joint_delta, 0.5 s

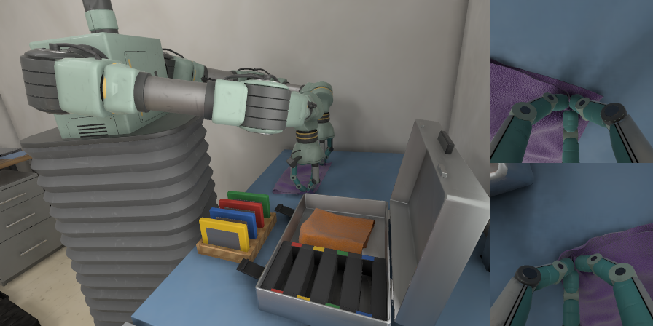R joints 78 -2 -99 72 -128 93 110, 496 82 817, 0 0 -100, -47 88 0, 2, tips 0 -5 146, 11 7 147, -8 4 143. L joints 71 41 -83 78 -133 97 35, 561 297 817, 0 0 -100, 89 47 0, 3, tips 0 5 147, 8 -7 147, -11 -7 144. Torso joints 376. Base. Camera 440 -687 1204, -15 92 -35, 99 12 -11

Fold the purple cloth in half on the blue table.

R506531499563493508528498t500510495i485490492m505497497 L507503499506501508499497t500487493i485511490m509506495 B500500500
